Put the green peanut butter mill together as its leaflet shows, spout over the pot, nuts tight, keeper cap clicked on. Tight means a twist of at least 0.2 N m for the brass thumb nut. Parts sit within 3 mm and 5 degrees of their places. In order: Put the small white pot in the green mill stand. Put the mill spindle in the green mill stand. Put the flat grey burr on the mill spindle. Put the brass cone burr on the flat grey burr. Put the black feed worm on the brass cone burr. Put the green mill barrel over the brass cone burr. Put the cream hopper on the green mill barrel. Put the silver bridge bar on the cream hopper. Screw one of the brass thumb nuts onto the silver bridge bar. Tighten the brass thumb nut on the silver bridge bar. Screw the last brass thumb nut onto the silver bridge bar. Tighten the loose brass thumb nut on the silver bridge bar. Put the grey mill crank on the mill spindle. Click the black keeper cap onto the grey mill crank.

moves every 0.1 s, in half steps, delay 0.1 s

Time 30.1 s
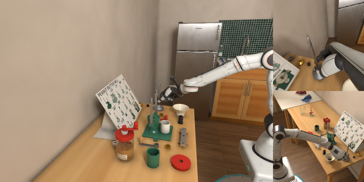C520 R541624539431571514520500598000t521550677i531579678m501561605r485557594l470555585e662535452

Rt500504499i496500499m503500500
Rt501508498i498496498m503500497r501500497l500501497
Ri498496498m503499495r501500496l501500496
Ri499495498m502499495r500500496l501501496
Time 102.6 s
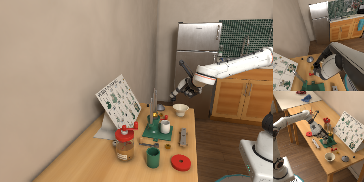C520 R552587478444572541560500580013t521541676i523586679m510564589r485560580l469559572e673533438

R440410476503490503500
R437416473500486503500
R432422467500480503500
R432432467501474501500
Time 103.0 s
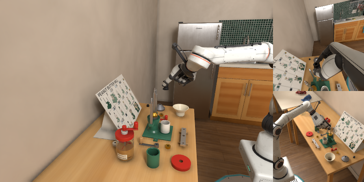C520 R539568473441572537553500585013t521541676i523586679m510564589r485560580l469559572e664534437

R438452471503468503500
R451474480501468504500
R472504490500476506500
R492524497500486506500
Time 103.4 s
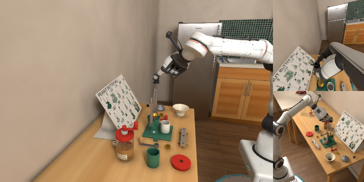C520 R525558466435572524535500594013t522541676i523586679m510564589r485560580l469559572e658536436

R500522500
hold
hold
hold
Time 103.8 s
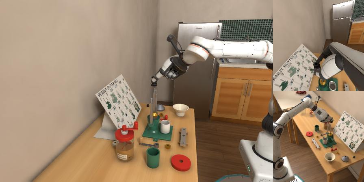C520 R523562465432571521529500596013t522541676i523586679m510564589r485560580l469559572e662535436

hold
R506510503
R507518505500498500500
R506524503
R504524502
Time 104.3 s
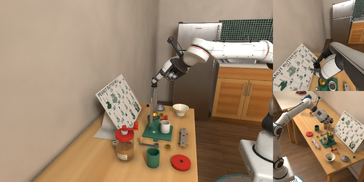C520 R524564465432571520529500596013t522541676i523586679m510564589r485560580l469559572e663535437

R504526502
R504526502
R503528500t503518495
R501534501
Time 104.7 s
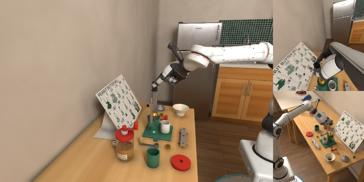C520 R524570465432571520528500596013t522541676i523586679m510564589r485560580l469559572e664534437

R501546501
R504556502
R504560502
R503560500
